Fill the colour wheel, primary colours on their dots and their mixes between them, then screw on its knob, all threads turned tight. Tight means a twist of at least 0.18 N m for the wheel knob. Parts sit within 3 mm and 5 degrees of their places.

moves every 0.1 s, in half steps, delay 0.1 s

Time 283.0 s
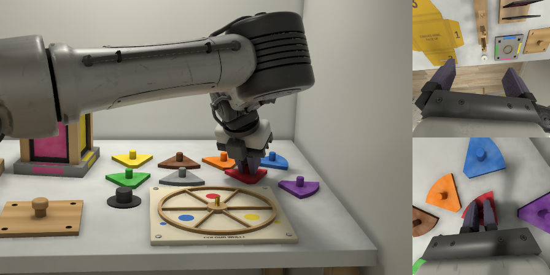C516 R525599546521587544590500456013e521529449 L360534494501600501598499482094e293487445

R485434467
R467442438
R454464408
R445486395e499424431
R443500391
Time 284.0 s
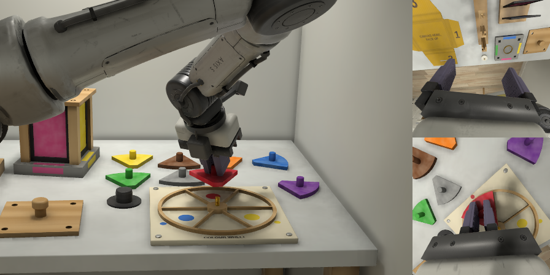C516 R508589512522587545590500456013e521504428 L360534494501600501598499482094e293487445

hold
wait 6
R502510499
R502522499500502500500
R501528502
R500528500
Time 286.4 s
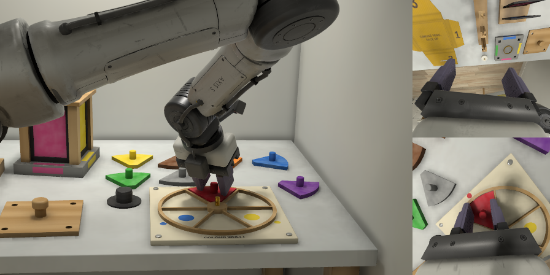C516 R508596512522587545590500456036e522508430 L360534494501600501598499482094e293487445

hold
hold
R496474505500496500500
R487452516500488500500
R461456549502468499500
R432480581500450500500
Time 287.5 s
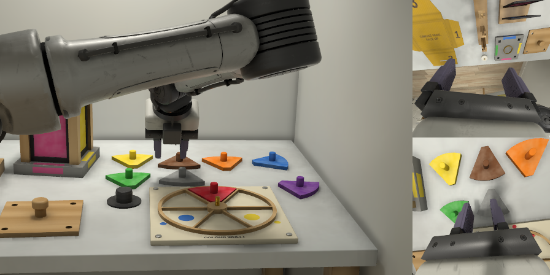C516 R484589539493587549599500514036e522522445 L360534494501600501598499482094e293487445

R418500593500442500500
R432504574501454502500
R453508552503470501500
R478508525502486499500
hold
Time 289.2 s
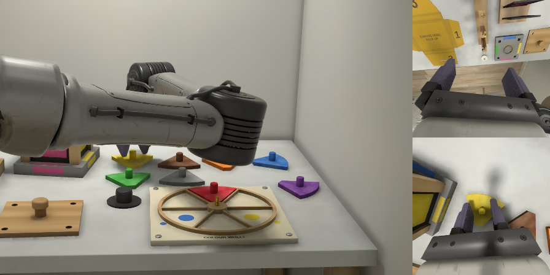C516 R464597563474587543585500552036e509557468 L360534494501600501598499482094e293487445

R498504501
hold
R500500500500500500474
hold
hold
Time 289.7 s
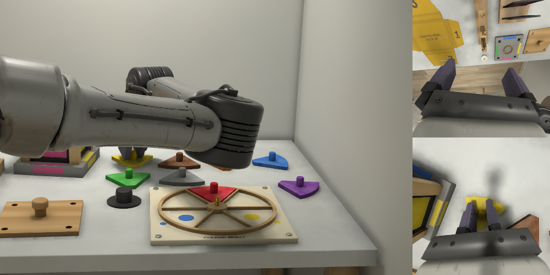C516 R464599563474587543585500552017e509558469 L360534494501600501598499482094e293487445

hold
hold
hold
R503472501500508500500
R506446498500520500500
R521434481500538500500
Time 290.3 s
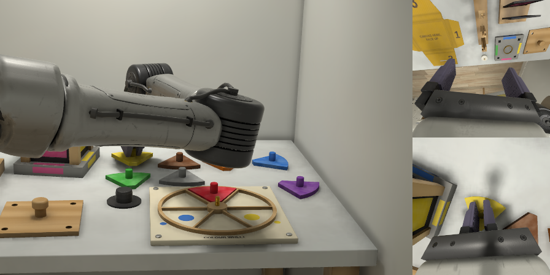C516 R464595563475586544587500549013e509558469 L360534494501600501598499482094e293487445

R538442460500552500500
R556464437499558498500
R564486424499560498500
R567500420500562500500
R567502420501562502500
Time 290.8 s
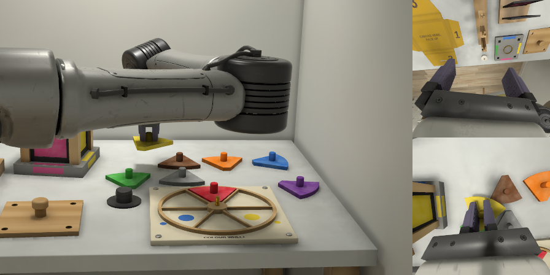C516 R476586550499586550600499504013e517543458 L360534494502600501598499482094e293487445

R567500420498562501500
R567500420498564501500e510424452
R567500420498564501500e508434451
R565500419500562500500e504442453
R564500417500562500500
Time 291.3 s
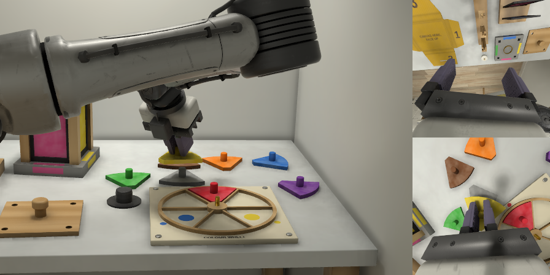C516 R493586529525587543587500450013e522521444 L360534494502600501598499482094e293487445

R564500417500562500500
R567500418498562501500
R566500416498562501500
R563500415500562500500
R562500417499562498500
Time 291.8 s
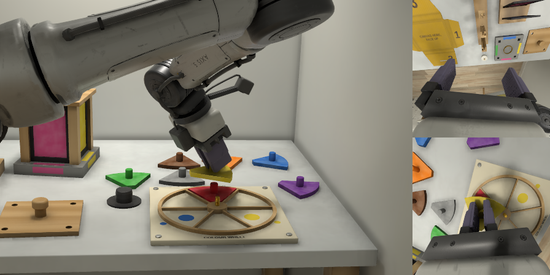C516 R510586508544587524548500412013e522508433 L360534494502600501598499482094e293487445

R562502417498562501500
R556506423498558501500
R542520442500546500500
R525532466499532498500
R509526484500516500500
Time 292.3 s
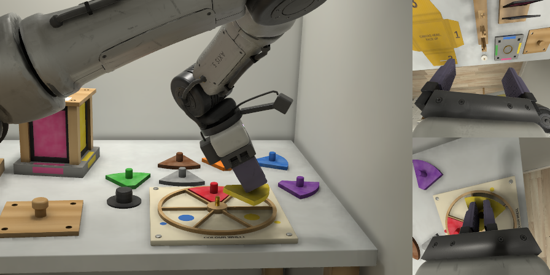C516 R524588490550587501502500400013e520501425 L360534494502600501598499482094e293487445

R502510496500506500500
R500500500
hold
hold
hold
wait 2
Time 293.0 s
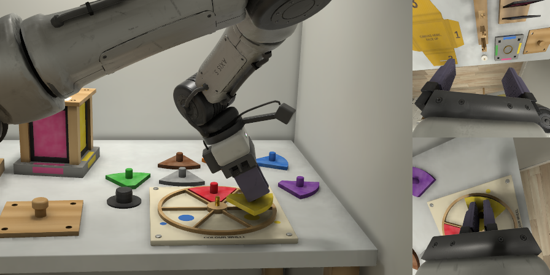C516 R525591488550587498497500400013e521502426 L360534494501600501598499482094e293487445

hold
R500508500
R500518500
R500522500
R500520500
R500518500
R500514500
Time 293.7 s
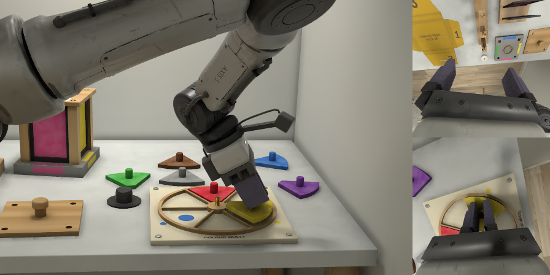C516 R524595488550587498497500400013e521504428 L360534494501600501598499482094e293487445

hold
hold
hold
R500500500500500500523
hold
hold
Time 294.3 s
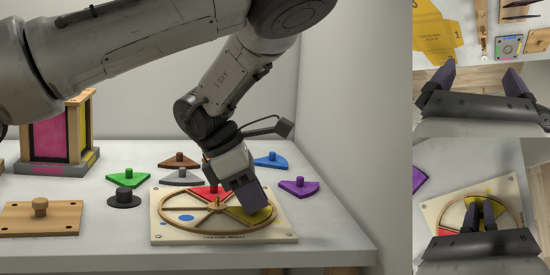C516 R524596488550587498497500400014e521505429 L360534494501600501598499482094e293487445

hold
hold
hold
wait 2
R502474506500496500500
R505454518498486501500
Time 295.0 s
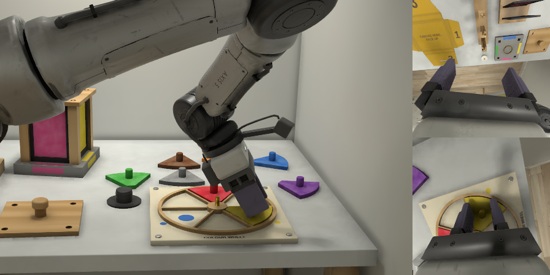C516 R524596488550587498497500400036e521505429 L360534494501600501598499482094e293487445

R513458547499466503500
R518482575499448506500
R517496592500438507500
R518500597499434506500
R519500598499434506500
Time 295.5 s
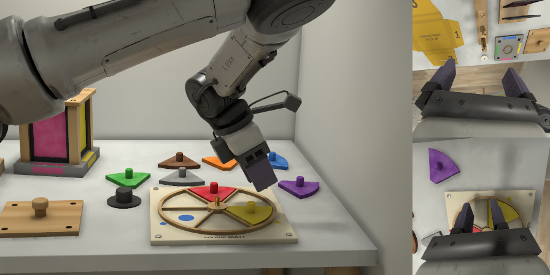C516 R528589502545588513529499404036e521504429 L360534494501600501598499482094e293487445

R518500597497434507500
R518500597496434505500
R518502597496434505500
R518502597495434503500
R516500598495434503500
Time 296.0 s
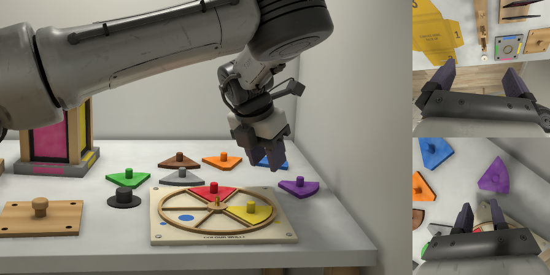C516 R532589527527591531577499436036e523515437 L360534494501600501598499482094e293487445

R515500596497434502500
R515502596497434502500
R516502594496434501500
R513502590494438499500
R510504575494452499500
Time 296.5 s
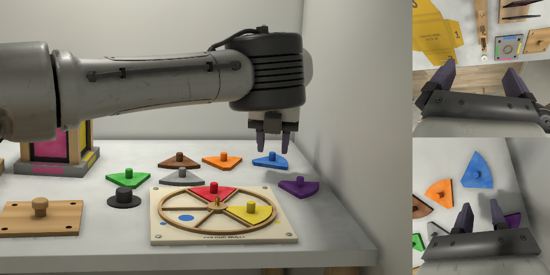C516 R537589551504593537599500489036e520537454 L360534494501600501598499482094e293487445

R505506557496468501500
R503504532497484499500
hold
hold
R500500500500500500500
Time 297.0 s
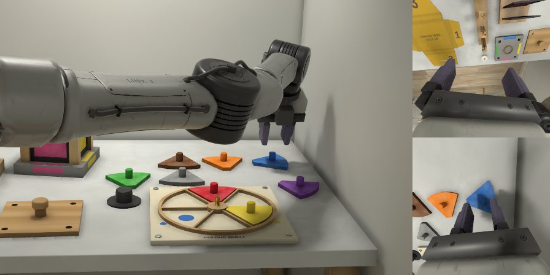C516 R538590563495594534599500515036e507549473 L360534494501600501598499482094e293487445

hold
hold
hold
hold
R496512505
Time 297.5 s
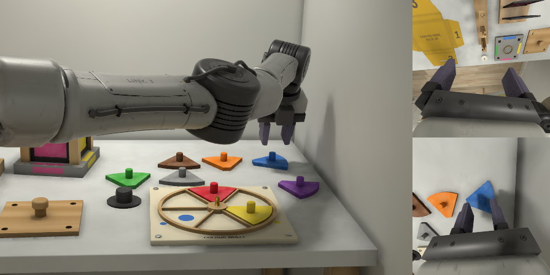C516 R538590563495594534599500515036e507549474 L360534494501600501598499482094e293487445

R495526511
R495536513
R497536514500500500490
R497534514
R500526510
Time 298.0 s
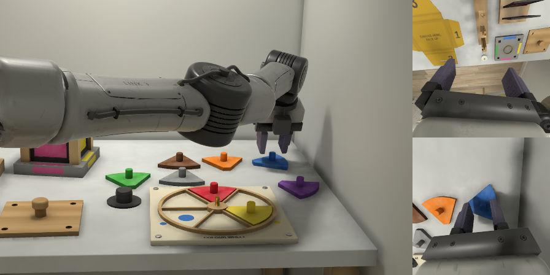C516 R537596566495594534599500515036e503552477 L360534494501600501598499482094e293487445

R499514506
hold
hold
R502498499500500500474
hold
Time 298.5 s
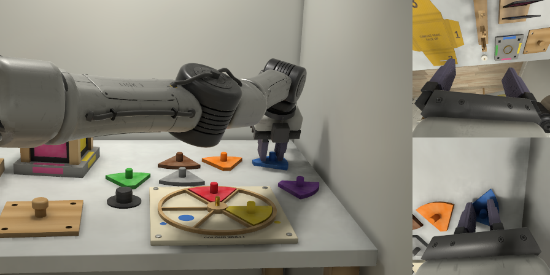C516 R537600567495594534599500516026e500553480 L360534494501600501598499482094e293487445

R500500500
hold
hold
hold
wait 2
Re497508499
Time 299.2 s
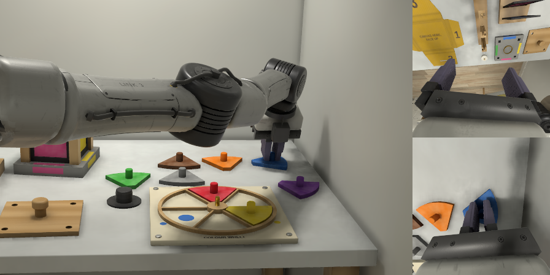C516 R537599567495594534599500516013e500552480 L360534494501600501598499482094e293487445

hold
Re494512499
R500492500500502500500
R502470499500512500500
R501448494500524500500
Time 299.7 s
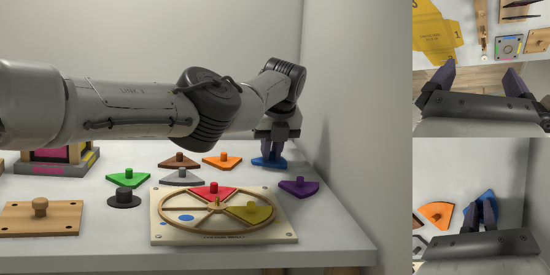C516 R537598567495594534599500514013e500554480 L360534494501600501598499482094e293487445

R496442481500540500500e546498444
R488448465500552500500
R479466449500558500500
R474486440501558502500
R467496435501558502500
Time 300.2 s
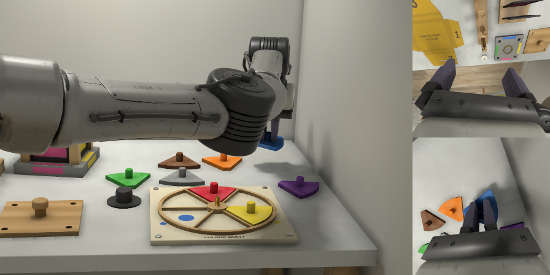C516 R534586559510594533596499474013e512551466 L360534494501600501598499482094e293487445

R465500427499562503500
R463502421499568503500
R462502417498572501500
R461502415498572501500e502418467
R463500414499570503500e500436471
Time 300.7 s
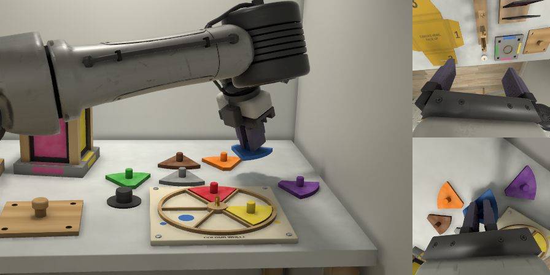C516 R525586540527594523566499425013e520526451 L360534494502600501598499482094e293487445

R464500416499570503500
R464500416498572501500
R462502417498572501500
R459500416500572500500
R459500416500572500500
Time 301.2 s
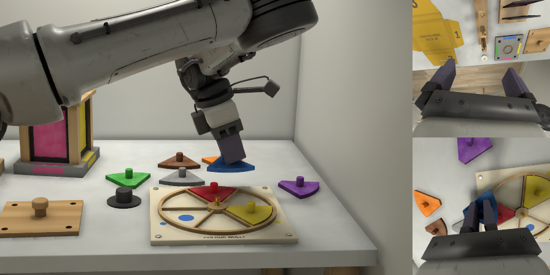C516 R515587518534594504510500401013e520512445 L360534494501600501598499482094e293487445

R459500416498572501500
R459500416498572501500
R458500417498572501500
R458502417499570503500
R457502420501568502500
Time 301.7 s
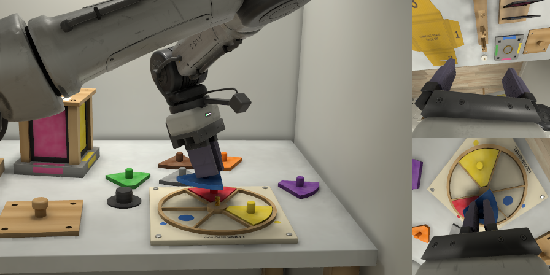C516 R504587497530594483450500413013e518503440 L360534494501600501598499482094e293487445

R465506432498560501500e485460489
R481514458498540501500e457432525
R490518482499522503500e432414556
R494520495501514502500e424422569
R494518495500512500500e434446560
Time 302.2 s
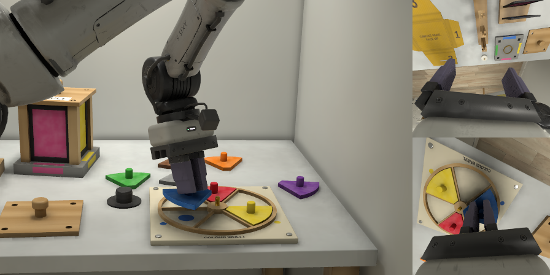C516 R498590485521594473422499438013e510489443 L360534494501600501598499482094e293487445

R497510495500508500500e462474533
R499502498
hold
hold
hold
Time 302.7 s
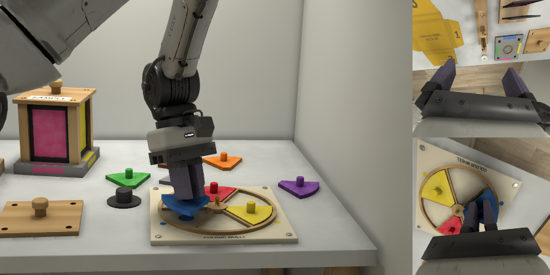C516 R497591484520594472419500441013e501482451 L360534494501600501598499482094e293487445

hold
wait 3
R502508499
R503516498
R503522498e495506518
R502522499e488502525
